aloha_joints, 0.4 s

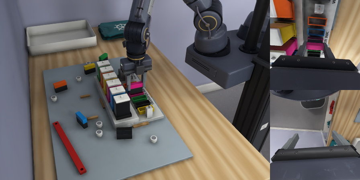R joints -57 19 -6 91 -10 86 53, 307 26 382, 0 0 -100, 0 100 0, 110. L joints 46 24 -57 116 39 36 44, 44 549 76, 0 0 -100, -16 -99 0, 51. Torso joints 563. Base. Camera -651 952 644, 70 -40 -59, -50 -87 0
[0.804, 0.412, -0.996, 2.019, 0.688, 0.634, 0.769, 0.46, -0.996, 0.331, -0.109, 1.583, -0.183, 1.507, 0.926, 1.00, 0.563, 0.000, 0.000, 0.000]

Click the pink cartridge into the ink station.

[0.830, 0.427, -0.970, 2.024, 0.715, 0.618, 0.745, 0.35, -0.996, 0.331, -0.109, 1.583, -0.183, 1.507, 0.926, 1.00, 0.563, 0.000, 0.000, 0.000]
